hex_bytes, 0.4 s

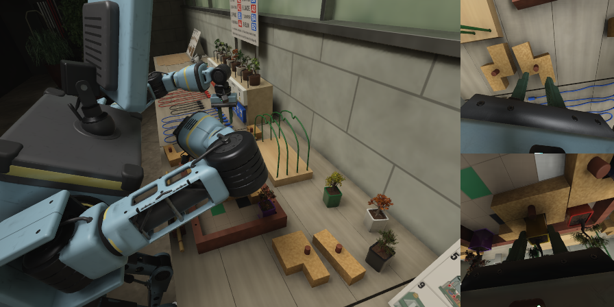R -45 509 654, 51 85 16, -30 0 96, 42. L -56 481 983, 1 100 -1, -99 1 12, 34. Base. Camera 601, -4 56 83, 100 8 0

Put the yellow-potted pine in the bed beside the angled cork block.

8427FC873800800800B62800800800800800800B17800800800
